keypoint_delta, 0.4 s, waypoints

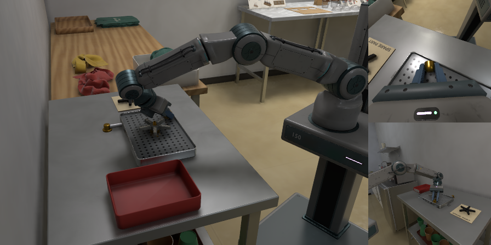R -59 520 1015, 44 71 55, 78 1 -63, 26. Camera 561, 0 48 88, 100 0 0

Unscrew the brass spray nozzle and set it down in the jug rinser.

R499479503508506488490505502
